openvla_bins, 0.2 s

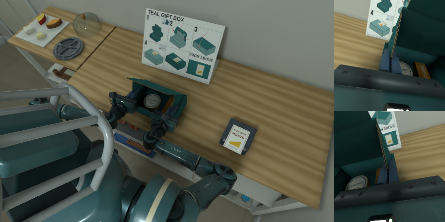R 35 -19 938, 48 -66 58, 88 39 -28, 2. L -150 -97 999, 45 -67 58, 89 33 -31, 3. Base. Camera 1778, -8 -49 -87

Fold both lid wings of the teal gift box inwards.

128 131 130 133 130 122 0 127 130 130 136 131 130 40 128 128 128
